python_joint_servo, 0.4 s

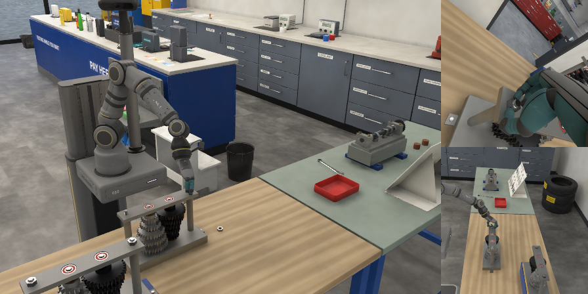R joints -48 13 -30 114 -36 31 71, 497 95 1002, 0 -1 -100, 92 -39 0, 9, tips 15 24 91, 15 54 91, 5 36 62. Torso joints 573. Base. Camera 1565 -546 1733, -74 53 -41, 59 81 0
arm.servo_j([-0.843, 0.227, -0.529, 1.998, -0.636, 0.544, 1.231])
arm.gripper.move(0.009)
arm.move_thumb(0.015, 0.024, 0.091)
arm.move_index(0.015, 0.054, 0.091)
arm.move_middle(0.005, 0.036, 0.062)
torso.move(0.573)
base.move(0.000, 0.000, 0.000)

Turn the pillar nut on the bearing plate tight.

arm.servo_j([-0.864, 0.251, -0.539, 1.977, -0.638, 0.589, 1.304])
arm.gripper.move(0.000)
arm.move_thumb(0.017, 0.044, 0.080)
arm.move_index(0.019, 0.035, 0.079)
arm.move_middle(0.006, 0.036, 0.059)
